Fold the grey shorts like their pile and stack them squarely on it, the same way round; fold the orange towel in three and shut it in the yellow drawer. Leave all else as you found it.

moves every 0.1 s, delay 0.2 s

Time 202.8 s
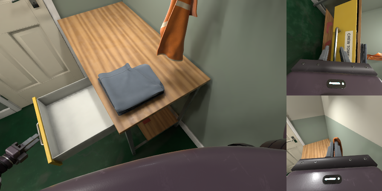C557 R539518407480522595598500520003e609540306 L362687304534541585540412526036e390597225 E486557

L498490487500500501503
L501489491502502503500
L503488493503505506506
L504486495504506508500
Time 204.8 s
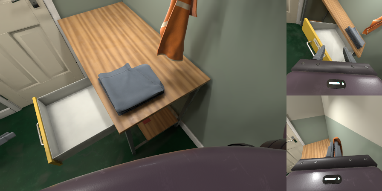C557 R539518407480522596598500520003e609540306 L369640295544540581582445483060e374550205 E486557

hold
hold
hold
R502496498 L501496498
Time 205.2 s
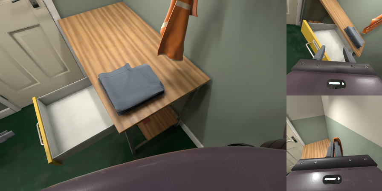C557 R539518407480522595598500520003e609540306 L369639295545540580582446481060e375548205 E486557

R502490498e499491501 L501490499e500492501
R501483499e499483501 L501482499e500484501
R501476499e498479502 L501477499e500479500
R501474498e498478502 L501474499e500477499
R502474498e498477502 L501473499e500477499
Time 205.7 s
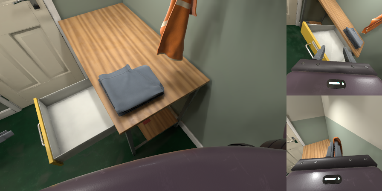C557 R539518407480522596598500520003e609539306 L369638295545540580582446481060e375548204 E486557

R502478499e499479501 L501478499e500480500
R502479499e499479501 L501478500e500481501
R501480499e499481501 L501480500e500482501
R501480499e499481501 L501480499e500482501
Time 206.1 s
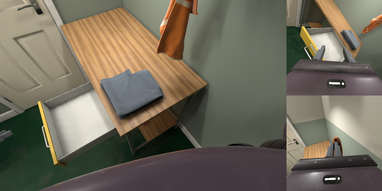C557 R539517407480522595598500520003e608539307 L369637295545540580582446482060e375547204 E486557

R501481499e500481500 L501481499e500483502
R502486498e502483499 L502487498e499487503
L502494499
hold
